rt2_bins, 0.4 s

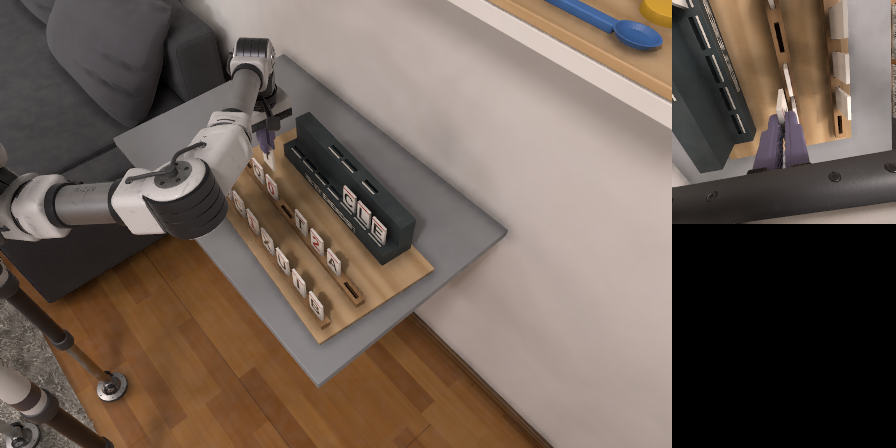R 734 32 169, 0 0 -100, -100 -4 0, 5. Base. Camera 422 -733 987, 32 50 -81, 84 -54 0

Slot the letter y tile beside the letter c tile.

0 173 83 116 128 128 128 255 128 128 128
